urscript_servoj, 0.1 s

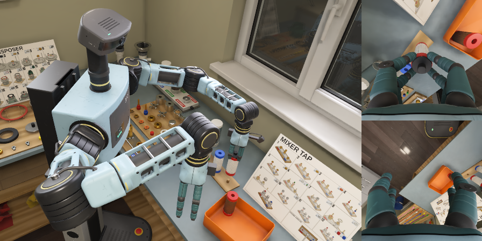R joints 147 60 -123 110 -59 99 135, 400 -267 402, 0 0 -100, 0 100 0, 112, tips 19 -66 131, 19 66 131, -19 66 131, -19 -66 131. L joints 78 28 -76 77 77 -95 129, 550 137 188, 0 0 -100, -15 -99 0, 18, tips 19 17 130, 19 -17 130, -19 -19 130, -19 19 130. Torso joints 720. Base. Camera 412 -782 1061, -9 77 -63, 98 17 8
servoj([2.5702, 1.0415, -2.1419, 1.9268, -1.0302, 1.7205, 2.3564]) # right
rq_move(0) # right
set_thumb([0.019, -0.066, 0.131]) # right
set_index([0.019, 0.066, 0.131]) # right
set_middle([-0.019, 0.066, 0.131]) # right
set_ring([-0.019, -0.066, 0.131]) # right
servoj([1.3551, 0.4923, -1.3345, 1.3480, 1.3508, -1.6509, 2.2447]) # left
rq_move(213) # left
set_thumb([0.019, 0.017, 0.130]) # left
set_index([0.019, -0.017, 0.130]) # left
set_middle([-0.019, -0.019, 0.130]) # left
set_ring([-0.019, 0.019, 0.130]) # left
set_torso([0.720])
set_base([0.000, 0.000, 0.0000])

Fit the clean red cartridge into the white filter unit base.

servoj([2.5715, 1.0383, -2.1401, 1.9230, -1.0273, 1.7233, 2.3562]) # right
servoj([1.4520, 0.5869, -1.2869, 1.4568, 1.4432, -1.7726, 2.2638]) # left
rq_move(248) # left
set_thumb([0.018, 0.004, 0.125]) # left
set_index([0.019, 0.004, 0.121]) # left
set_middle([-0.019, 0.003, 0.120]) # left
set_ring([-0.019, -0.004, 0.120]) # left
set_torso([0.718])
set_base([0.000, 0.000, 0.0002])
